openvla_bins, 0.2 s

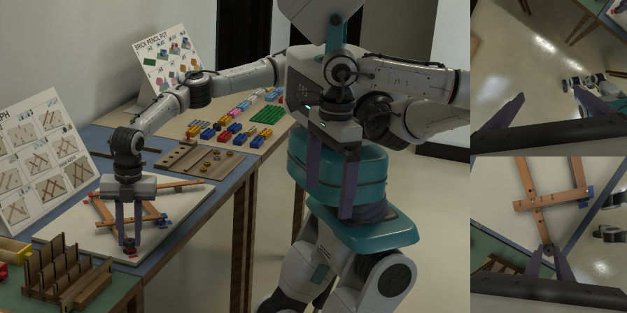R -256 202 1791, -4 92 39, 100 3 3, 28. L 180 78 1430, -4 92 39, -35 -38 86, 128. Base. Camera 942, 4 -92 -39

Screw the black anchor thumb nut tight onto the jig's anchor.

128 128 128 127 149 137 85 128 128 128 128 128 128 255 128 128 128
